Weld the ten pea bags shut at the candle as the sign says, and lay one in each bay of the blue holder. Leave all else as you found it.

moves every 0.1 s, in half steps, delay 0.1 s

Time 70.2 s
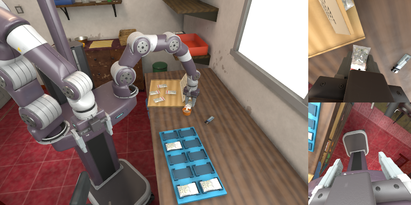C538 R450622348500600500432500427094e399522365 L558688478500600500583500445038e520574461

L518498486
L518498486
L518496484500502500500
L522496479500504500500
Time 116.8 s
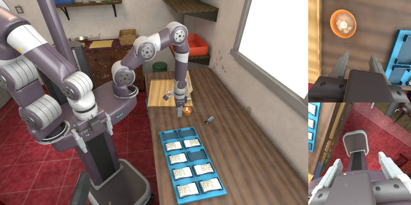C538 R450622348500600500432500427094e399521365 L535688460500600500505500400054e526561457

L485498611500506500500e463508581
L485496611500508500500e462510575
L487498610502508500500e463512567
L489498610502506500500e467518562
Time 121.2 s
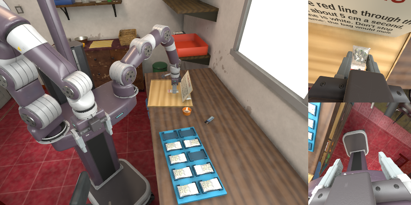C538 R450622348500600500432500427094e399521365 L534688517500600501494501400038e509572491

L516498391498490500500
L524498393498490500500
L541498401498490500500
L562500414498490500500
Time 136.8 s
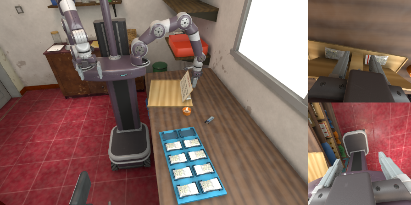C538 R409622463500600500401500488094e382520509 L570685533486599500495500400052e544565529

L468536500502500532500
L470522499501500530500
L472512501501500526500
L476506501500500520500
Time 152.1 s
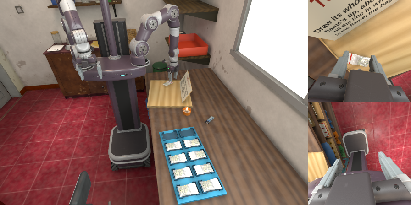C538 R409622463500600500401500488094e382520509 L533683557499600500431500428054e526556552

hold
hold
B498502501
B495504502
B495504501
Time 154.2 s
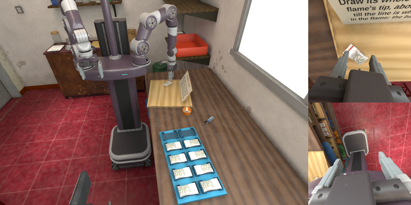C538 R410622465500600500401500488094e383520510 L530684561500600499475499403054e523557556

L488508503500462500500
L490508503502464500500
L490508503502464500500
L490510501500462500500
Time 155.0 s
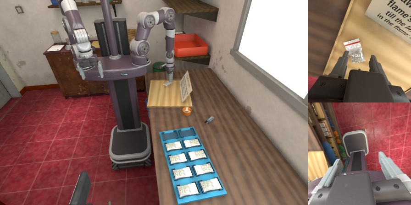C538 R410622465500600500401500488094e383520510 L527688562499600500529500404054e520561557

L496510498500464500500
L498508498500462500500
R498500498 L498506500500462500500
L498504500500466500500
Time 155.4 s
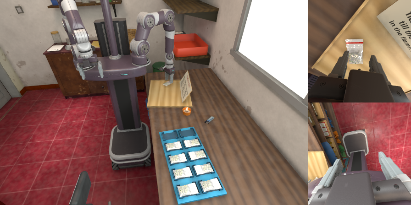C538 R410622465500600500401500488094e383520510 L526691562500600499554500416054e520564558

L498502498500480500500
hold
hold
L488500499500498500500
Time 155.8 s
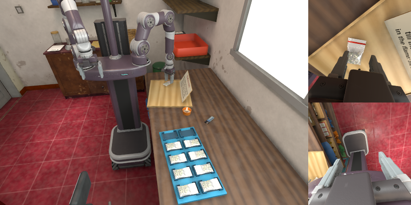C538 R410622465500600500401500488094e383520510 L526691563500600499567500426054e520565558

L476504501
L476510503
L484516500
L494520499
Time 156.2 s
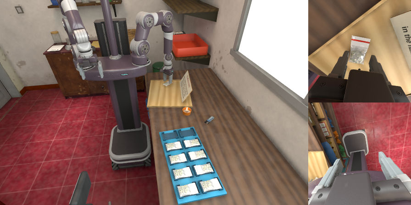C538 R410622465500600500401500488094e383520510 L523693563500600499568500426054e517566558

L498522498
L498520498
L498514500
L500506500
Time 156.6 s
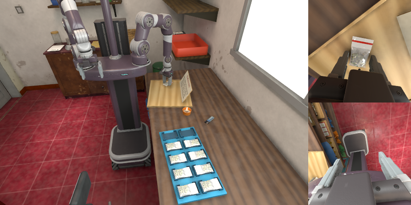C538 R410622465500600500401500488094e383520510 L522697563500600499567500426054e516571558

hold
hold
L498498500502500500480
hold
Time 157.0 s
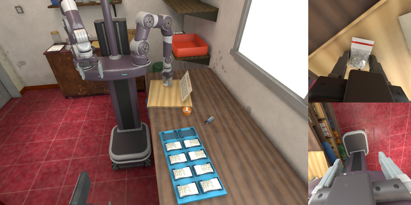C538 R410622465500600500401500488094e383520510 L522698563500600499567500426054e516572558

hold
L500498498
L500496498
L498482498
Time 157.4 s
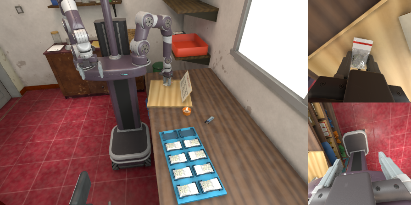C538 R410622465500600500401500488094e383520510 L522698563500600500567500426039e515572557

L500466496
L504456481500502498494
L507456459500506498500
L512466430500512500500
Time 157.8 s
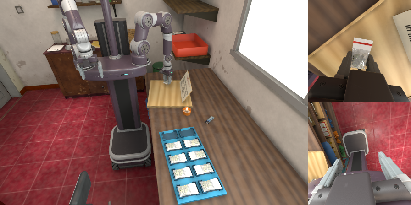C538 R410622465500600499401500488094e383520510 L522693562500600500567500426039e515566556

L517482405500516500500
L520494393498516500500
L519498389498516498500
L517502389498518498500
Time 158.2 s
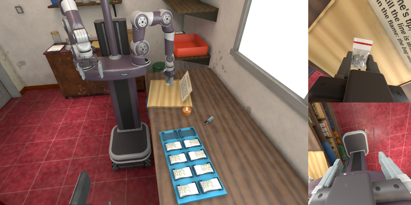C538 R410622465500600499401500488094e383520510 L526688545500600501560501420038e516561540

L519502389498518498500
L517502389496518500500
L517500389496518500500
L517502389496516500500
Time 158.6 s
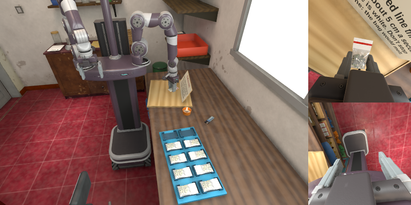C538 R410622465500600499401500488094e383520510 L531688522500600501549501413038e518561522

L515502389498516500500
Re498500500 L515504389498518500500e541502405
Re500502500 L516502391498518498500e543500402
Re500502500 L513504404498516500500e536502411
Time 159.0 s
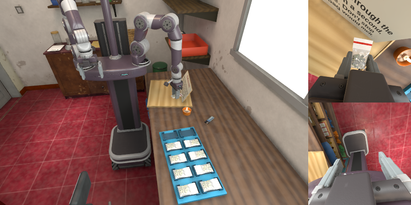C538 R410622465500600499401500488094e383520510 L535687499500600501539501408038e523561504

L510504416498514500500
L507504437498510500500
L505502455498506500500
L501500478
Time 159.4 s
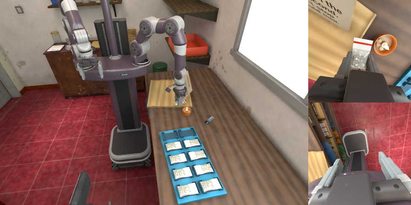C538 R410622465500600500401500488094e383521510 L538688482500600500529500404038e527562489

L499498492500502498500
hold
hold
hold
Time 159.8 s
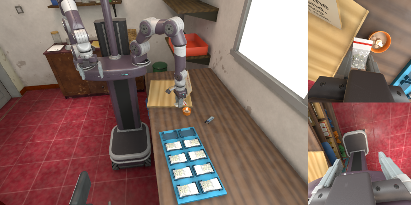C538 R410622465500600500401500488094e383521510 L538688479501600500528500404038e526562487

hold
hold
L500498502
L500498504
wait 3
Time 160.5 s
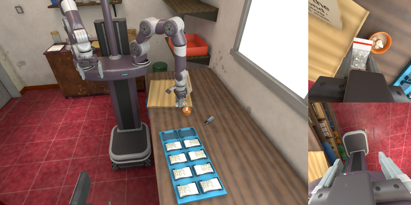C538 R410622465500600500401500488094e383521510 L539688479500600500528500404038e526562488

L502500486
L507502471500500502500
L506502469
L507500473
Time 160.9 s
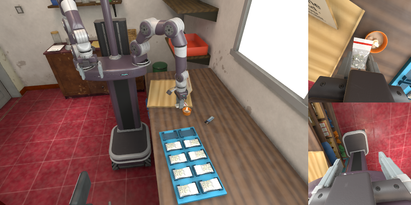C538 R410622465500600500401500488094e383521510 L540689476500600500528500404038e526563486

L505498477
L505496477
L504496479
L505498477
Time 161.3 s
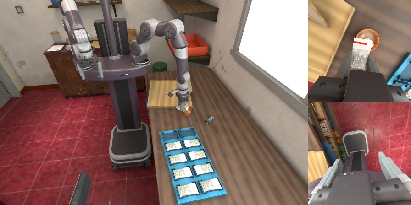C538 R410622465500600500401500488094e383521510 L541689471500600500528501404038e526564483

L505498477
L505498477
L504498479
L504498479
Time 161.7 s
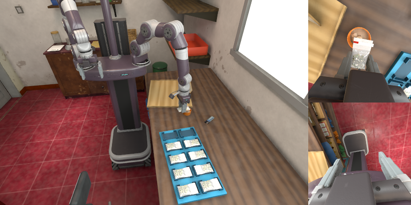C538 R410622465500600500401500488094e383521510 L543689466500600501528501404038e525565481

L505496477
L505496477
L507496473
L508494467498502500500
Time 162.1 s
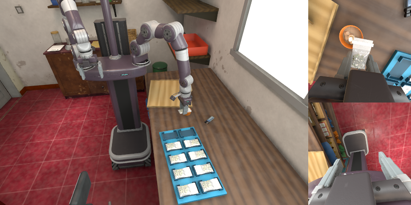C538 R410622465500600500401500488094e383521510 L544689461500600501528501404038e525566479

L511492452498504500500
L509494437500506500500
L505496423500506498500
L502498413498506498500
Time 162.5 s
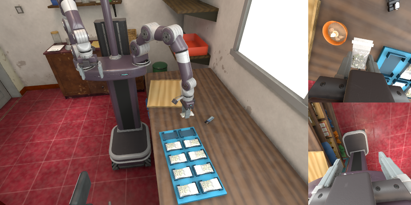C538 R410622465500600500401500488094e383521510 L546688449499600501525501403038e524569474

L496498410498506500500
L490500411498508500500
L485502423
L485506437498504500500
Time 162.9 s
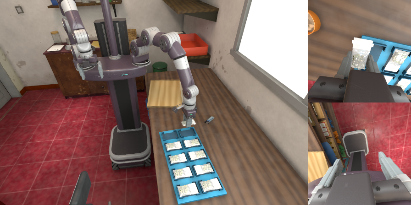C538 R410622464500600500401500488094e383521510 L545689431500600501520501402038e520575466

L487510455498504500500
L488512469
L492508487
hold
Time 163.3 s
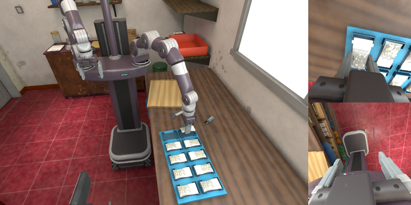C538 R410622465500600500401500488094e383521510 L543691422499600500518500402038e517581461

hold
hold
hold
L498512502500502500500
L498526502
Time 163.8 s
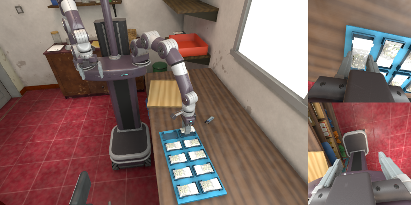C538 R410622465500600500401500488094e383521510 L543691422500600500518500402038e517582461

L500528502
L500522500500500498520
L498512500
hold
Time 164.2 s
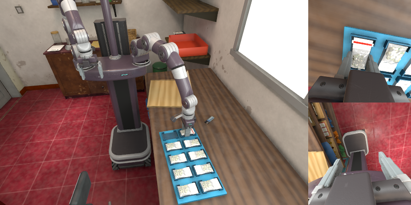C538 R410622465500600500401500488094e383521510 L543697422500600500517500402046e518587460

L498498502500500500500
L498494502
L500480502
L498462502
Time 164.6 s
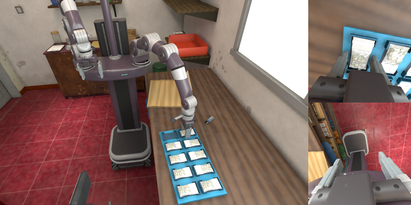C538 R410622465500600500401500488094e383521510 L543697422500600500517500402058e518587460

L498450502
L498444504500500500536
L501428510500502500500
L502416518
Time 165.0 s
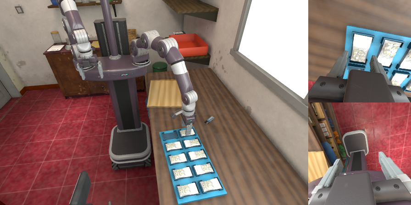C538 R410622465500600500401500488094e383521510 L543688422500600500517500402063e517579461

L504408536
L508412555502502500500
L515440579502504500500
L519472596502504502500
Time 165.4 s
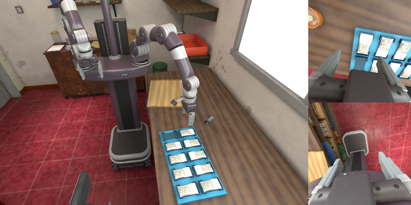C538 R410622465500600500401500488094e383521510 L545671429500600500516499401094e515563468

L521492608502504502500
L521496612502506500500
L521498612502506500500
L521498612502504500500
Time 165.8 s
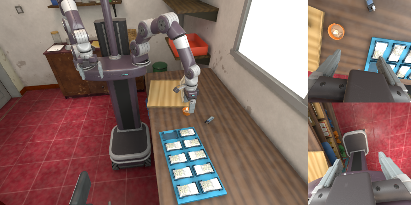C538 R410622465500600500401500488094e383521510 L549667449500600500512500401094e519554480

L521500612502504500500
L521500610502504500500
L521500612502504500500
L523498614502506500500
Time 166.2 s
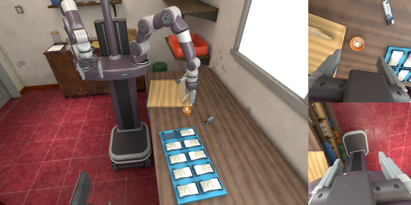C538 R410622465500600500401500488094e383521510 L554667472500600500509500400094e523550492

L523498612502506500500
L521498612502504500500
L521498610502504500500
L521500610502506500500
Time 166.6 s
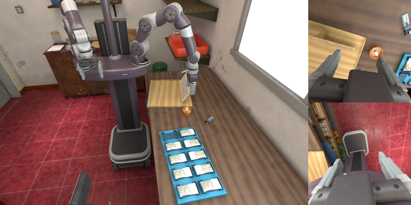C538 R410622465500600500401500488094e383521510 L559667495500600500506500400094e527548506

L523500610
L523498610502504498500
L523498612502506498500
L521498610
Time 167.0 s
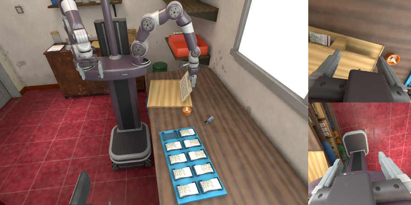C538 R410622465500600500401500488094e383521510 L564667517500600499502499400094e530548520

L521498612504504500500
L521500610504504500500
L520500598502506500500
L516498585
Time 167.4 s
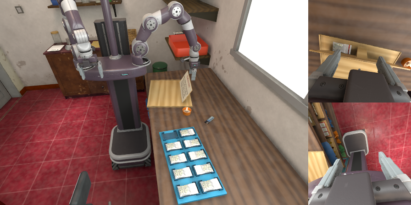C538 R410622465500600500401500488094e383521510 L569667540500600500499500400094e531551533

L512498565502502500500
L507500545502502500500
L505498524
L501498508
